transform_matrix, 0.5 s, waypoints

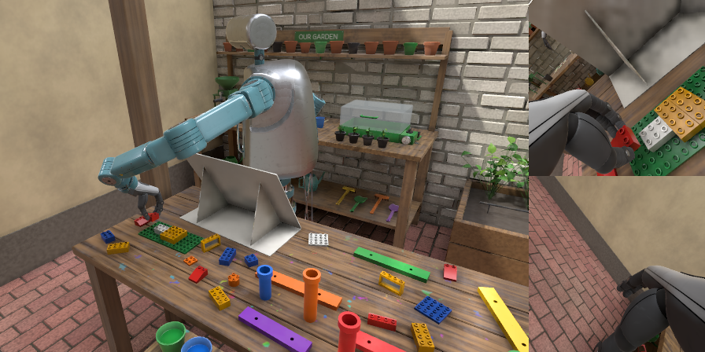R 98 -581 216, -1 0 -100, 97 -26 0, 96, tips 15 -12 123, 21 106 124, 4 106 125. L 436 350 70, 0 0 -100, 47 88 0, 25, tips 16 -27 124, 24 -67 125, 6 -67 125. Base. Camera -31 1360 654, 7 -92 -40, -100 -6 -2
right matrix: 0.259 0.966 -0.005 0.098 0.966 -0.259 -0.005 -0.581 -0.006 -0.004 -1.000 0.216; gripper: 0.096; thumb: 0.015 -0.012 0.123; index: 0.021 0.106 0.124; middle: 0.004 0.106 0.125
left matrix: -0.884 0.468 0.001 0.436 0.468 0.884 0.001 0.350 0.000 0.001 -1.000 0.070; gripper: 0.025; thumb: 0.016 -0.027 0.124; index: 0.024 -0.067 0.125; middle: 0.006 -0.067 0.125
base: 0.000 0.000 0.000

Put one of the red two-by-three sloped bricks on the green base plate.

right matrix: 0.259 0.966 -0.005 0.098 0.966 -0.259 -0.005 -0.580 -0.006 -0.003 -1.000 0.216
left matrix: -0.880 0.475 0.001 0.436 0.475 0.880 0.001 0.349 -0.001 0.002 -1.000 0.056; gripper: 0.010; thumb: 0.019 -0.063 0.108; index: 0.021 -0.048 0.118; middle: 0.005 -0.048 0.117
